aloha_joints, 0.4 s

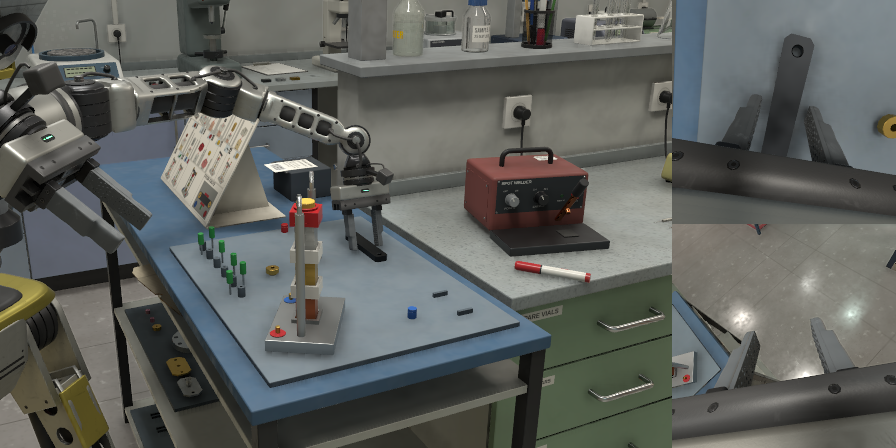R joints 122 73 -94 129 -104 70 51, 459 -244 343, 77 14 -62, 18 -98 0, 55. L joints 89 74 -115 57 -60 62 -70, 441 569 25, 20 -19 -96, -70 -71 0, 47. Torso joints 432. Base. Camera 903 -836 607, -33 88 -34, 94 35 0
[1.559, 1.285, -2.005, 1.001, -1.042, 1.086, -1.229, 0.42, 2.129, 1.269, -1.632, 2.254, -1.822, 1.225, 0.891, 0.50, 0.432, 0.000, 0.000, 0.000]

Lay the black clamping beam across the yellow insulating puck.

[1.558, 1.285, -2.004, 1.002, -1.042, 1.085, -1.229, 0.19, 2.129, 1.270, -1.633, 2.254, -1.823, 1.224, 0.891, 0.50, 0.432, 0.000, 0.000, 0.000]
